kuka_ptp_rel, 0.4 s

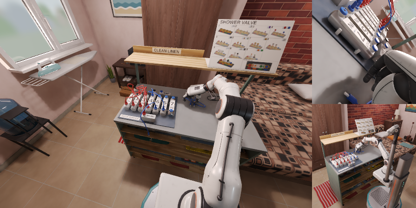R joints 9 50 60 21 82 -142, 792 39 900, 25 4 -97, 1 100 4, 43, tips 22 22 174, 21 112 176, 9 62 105, -14 57 94, -31 56 85. Torso joints 470. Base. Head 14 43. Camera 23 175 1541, 71 17 -69, 23 -97 0

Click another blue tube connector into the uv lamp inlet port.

PTP_REL {A1 -0.47, A2 -1.07, A3 1.50, A4 1.48, A5 -0.53, A6 -0.17}
GRIP(43.5)
SET_thumb({thumb_x -0.2, thumb_y 1.2, thumb_z 0.3})
